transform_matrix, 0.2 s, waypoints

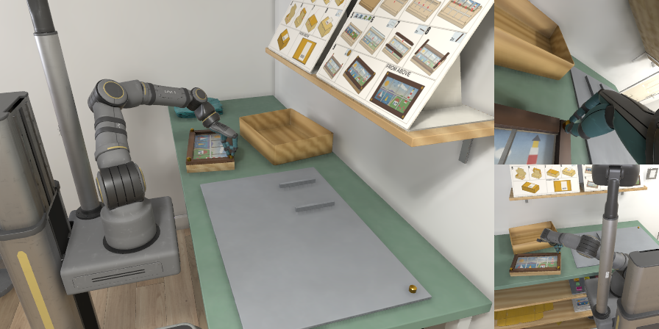R 395 304 64, 4 -3 -100, 77 -64 5, 0, tips 12 31 105, 13 48 106, 5 37 62. Base. Camera 183 -889 631, 20 87 -45, 97 -24 -3
matrix: 0.642 0.765 0.041 0.395 0.766 -0.641 -0.035 0.304 0.000 0.054 -0.999 0.064; gripper: 0.000; thumb: 0.012 0.031 0.105; index: 0.013 0.048 0.106; middle: 0.005 0.037 0.062
base: 0.000 0.000 0.000

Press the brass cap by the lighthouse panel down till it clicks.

matrix: 0.643 0.765 0.038 0.395 0.766 -0.642 -0.036 0.304 -0.003 0.052 -0.999 0.053; thumb: 0.013 0.038 0.102; index: 0.014 0.041 0.103; middle: 0.005 0.037 0.059
